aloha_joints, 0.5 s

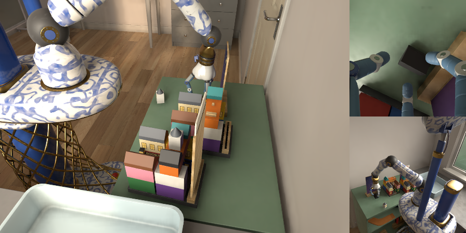R joints -30 57 -16 90 25 43 9, 521 166 52, -10 2 -99, 98 -15 -10, 62, tips 0 -39 147, 34 19 146, -34 19 147. Torso joints 584. Base. Camera 487 -688 649, -7 76 -65, 100 7 -1
[-0.520, 0.988, -0.285, 1.565, 0.431, 0.749, 0.165, 0.44, 0.000, -0.039, 0.147, 0.034, 0.019, 0.146, -0.034, 0.019, 0.147, 0.584, 0.000, 0.000, 0.000]

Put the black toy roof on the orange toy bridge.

[-0.502, 1.066, -0.259, 1.534, 0.443, 0.699, 0.151, 0.43, 0.000, -0.039, 0.147, 0.033, 0.020, 0.146, -0.034, 0.020, 0.147, 0.584, 0.000, 0.000, 0.000]
